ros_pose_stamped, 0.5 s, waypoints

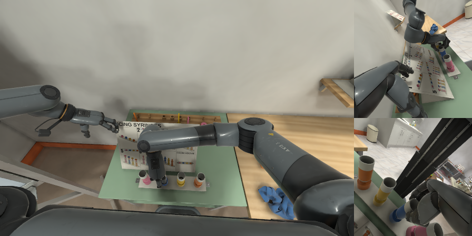R 288 82 143, 1 -1 -100, -98 -18 0, 28, tips 16 25 123, 26 69 124, 6 69 124, -13 42 57. L 417 351 288, 0 0 -100, -34 94 0, 96, tips 17 13 122, 29 -106 123, 6 -107 125, -13 -40 66. Base. Camera 126 4 785, 61 3 -79, 5 -100 0
right_pose: {position: {x: 0.2878, y: 0.0821, z: 0.1429}, orientation: {x: 0.767, y: -0.642, z: 0.005, w: 0.001}}
right_gripper: {position: 0.0277}
right_thumb: {thumb_x: 0.0160, thumb_y: 0.0246, thumb_z: 0.1232}
right_index: {index_x: 0.0255, index_y: 0.0688, index_z: 0.1244}
right_middle: {middle_x: 0.0056, middle_y: 0.0688, middle_z: 0.1240}
right_ring: {ring_x: -0.0135, ring_y: 0.0423, ring_z: 0.0571}
left_pose: {position: {x: 0.4168, y: 0.3513, z: 0.2877}, orientation: {x: -0.174, y: 0.985, z: -0.002, w: 0.000}}
left_gripper: {position: 0.0960}
left_thumb: {thumb_x: 0.0168, thumb_y: 0.0125, thumb_z: 0.1219}
left_index: {index_x: 0.0290, index_y: -0.1058, index_z: 0.1235}
left_middle: {middle_x: 0.0056, middle_y: -0.1071, middle_z: 0.1247}
left_ring: {ring_x: -0.0131, ring_y: -0.0400, ring_z: 0.0664}
base: {forward: 0.0000, left: 0.0000, turn_left: 0.000}

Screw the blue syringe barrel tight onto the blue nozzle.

right_pose: {position: {x: 0.2874, y: 0.0830, z: 0.1426}, orientation: {x: 0.349, y: -0.937, z: 0.003, w: -0.003}}
right_gripper: {position: 0.0128}
right_thumb: {thumb_x: 0.0186, thumb_y: 0.0429, thumb_z: 0.1183}
right_index: {index_x: 0.0246, index_y: 0.0583, index_z: 0.1216}
right_middle: {middle_x: 0.0056, middle_y: 0.0605, middle_z: 0.1213}
right_ring: {ring_x: -0.0133, ring_y: 0.0416, ring_z: 0.0574}
left_pose: {position: {x: 0.4164, y: 0.3512, z: 0.2880}, orientation: {x: -0.174, y: 0.985, z: -0.002, w: 0.000}}
left_thumb: {thumb_x: 0.0169, thumb_y: 0.0128, thumb_z: 0.1224}
left_index: {index_x: 0.0289, index_y: -0.1062, index_z: 0.1239}
left_middle: {middle_x: 0.0056, middle_y: -0.1073, middle_z: 0.1247}
left_ring: {ring_x: -0.0133, ring_y: -0.0403, ring_z: 0.0660}
